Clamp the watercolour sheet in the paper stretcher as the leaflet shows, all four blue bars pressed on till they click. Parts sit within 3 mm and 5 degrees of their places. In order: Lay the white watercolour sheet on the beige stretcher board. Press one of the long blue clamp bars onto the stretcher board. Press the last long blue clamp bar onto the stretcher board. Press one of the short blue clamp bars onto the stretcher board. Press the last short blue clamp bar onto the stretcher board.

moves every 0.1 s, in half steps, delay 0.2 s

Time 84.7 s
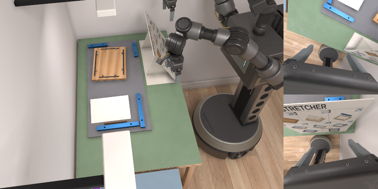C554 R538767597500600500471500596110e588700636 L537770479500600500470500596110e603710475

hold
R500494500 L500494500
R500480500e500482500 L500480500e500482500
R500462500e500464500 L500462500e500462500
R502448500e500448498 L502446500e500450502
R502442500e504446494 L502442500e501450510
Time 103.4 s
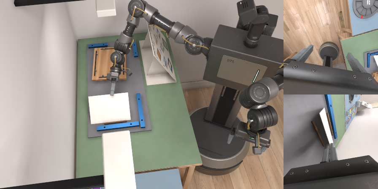C554 R453821486483553417506417445000e495737574 L599753368500600500408500540110e645694415

R493420543506520499500
R488440554508530499500
R486464558510536499500
R485484560512538499500
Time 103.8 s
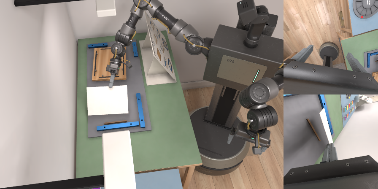C554 R452807493474557422499419442000e505724580 L599753369500600500408500540110e645694415

R483486560512540497500
R485488560512540497500
R485486562510540497500
R487488564512538497500
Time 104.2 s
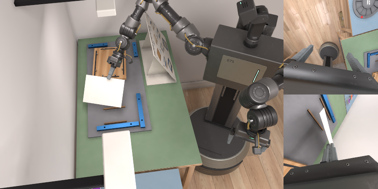C554 R449804505456563436482424438000e512716582 L599753369500600500408500540110e645694416

R487486562512538497500
R487486562511538495500
R487488562509540495500
R489486562509540493500
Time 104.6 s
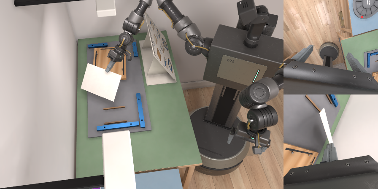C554 R446801517443568454464429439000e517708580 L599753369500600500408500540110e645694415

R491488561509540493500
R491486561509538493500
R491488563509540493500
R491486563507540491500
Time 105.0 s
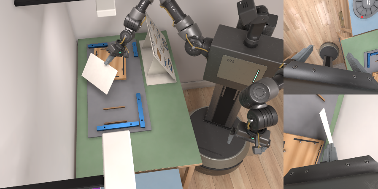C554 R444799529437573474445435448000e519700575 L599753369500600500408500540110e645694415

R491486563507540491500
R491486563507540491500
R493488563507540489500
R495488561505538489500
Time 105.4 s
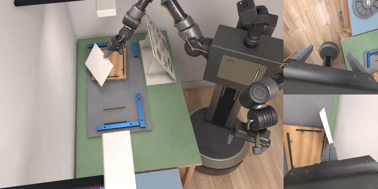C554 R442796542437578495429440462000e520694567 L599753369500600500408500540110e645694415

R493486563505538489500
R495486563505540489500
R495486559505538489500
R496488551503534492500
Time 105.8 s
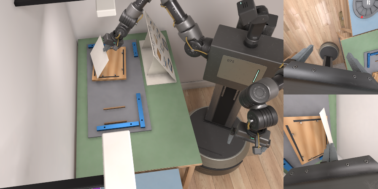C554 R441794554444582513417447480000e518690560 L599753369500600500408500540110e645694415

R498492538503526494500
R501496524504516496500
R499496512502508498500
R501498506
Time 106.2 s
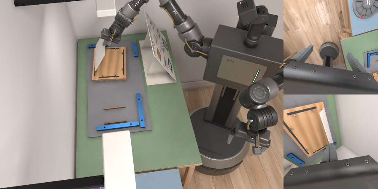C554 R440792562452584525413452495000e517689556 L599753369500600500408500540110e645694415

hold
hold
hold
R504518498
R510536497
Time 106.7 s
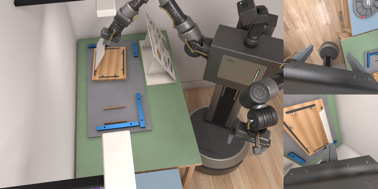C554 R440792563452584525412452496000e516689556 L599753369500600500408500540110e645694415

R510546497
R506540499500502500500
R504532500
R502526500
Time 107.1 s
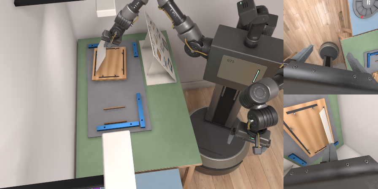C554 R442799562452584525412452496000e513693557 L599753369500600500408500540110e645694415

R498522498e483512496
R496520498500500500513
R492510499
R490500499
